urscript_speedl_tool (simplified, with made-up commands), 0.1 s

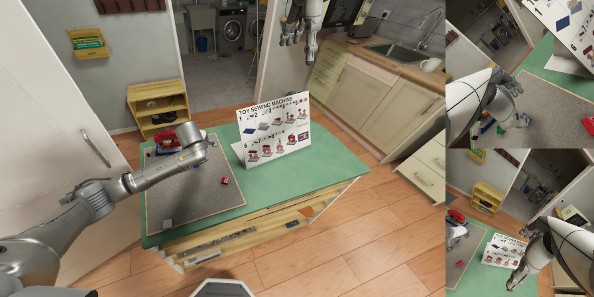R 168 146 442, 0 100 0, -11 0 99, 104, tips 9 -10 133, 25 112 135, 6 113 135, -11 113 131. L -89 603 530, 0 100 0, -7 0 -100, 52, tips 13 -16 134, 25 -85 135, 7 -84 135, -11 -43 71. Base. Camera 735, 0 74 67, 100 0 0

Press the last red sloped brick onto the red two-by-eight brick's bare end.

right: speedl(in_tool([0.000, 0.000, 0.000, 0.00, 0.00, 0.00]), a=5)
right: rq_move(0)
right: set_thumb([0.000, 0.000, 0.000])
right: set_index([0.000, 0.000, 0.000])
right: set_middle([0.000, 0.000, 0.000])
right: set_ring([0.000, 0.000, 0.000])
left: speedl(in_tool([0.202, 0.141, 0.113, -0.02, -0.01, 0.24]), a=5)
left: rq_move(128)
left: set_thumb([0.000, 0.000, 0.000])
left: set_index([0.000, 0.000, 0.000])
left: set_middle([0.000, 0.000, 0.000])
left: set_ring([0.000, 0.000, 0.000])
set_base([0.000, 0.000, 0.00])
